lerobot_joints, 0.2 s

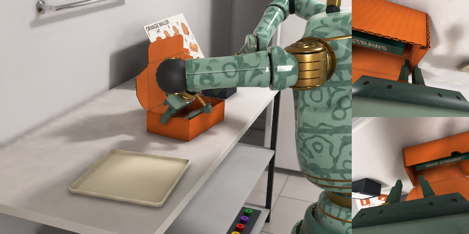R joints 120 31 -119 128 76 -85 133, 506 -115 114, 59 1 -81, 0 100 1, 45. L joints 97 34 -102 111 68 -87 115, 576 123 60, 58 0 -81, -2 100 -1, 9. Torso joints 234. Base. Camera -284 1415 632, 50 -79 -34, -84 -54 1
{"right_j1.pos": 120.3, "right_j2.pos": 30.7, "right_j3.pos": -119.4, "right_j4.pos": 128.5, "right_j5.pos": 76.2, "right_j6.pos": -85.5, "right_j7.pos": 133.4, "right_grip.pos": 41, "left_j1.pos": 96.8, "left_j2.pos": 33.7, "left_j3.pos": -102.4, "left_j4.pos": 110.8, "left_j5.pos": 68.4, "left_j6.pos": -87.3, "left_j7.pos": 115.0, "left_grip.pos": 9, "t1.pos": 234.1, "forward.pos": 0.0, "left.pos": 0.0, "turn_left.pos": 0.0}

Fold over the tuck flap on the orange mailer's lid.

{"right_j1.pos": 120.3, "right_j2.pos": 30.7, "right_j3.pos": -119.4, "right_j4.pos": 128.5, "right_j5.pos": 76.1, "right_j6.pos": -85.4, "right_j7.pos": 133.3, "right_grip.pos": 41, "left_j1.pos": 96.8, "left_j2.pos": 33.6, "left_j3.pos": -102.4, "left_j4.pos": 110.6, "left_j5.pos": 68.3, "left_j6.pos": -87.4, "left_j7.pos": 115.3, "left_grip.pos": 5, "t1.pos": 234.2, "forward.pos": 0.0, "left.pos": -0.1, "turn_left.pos": 0.0}
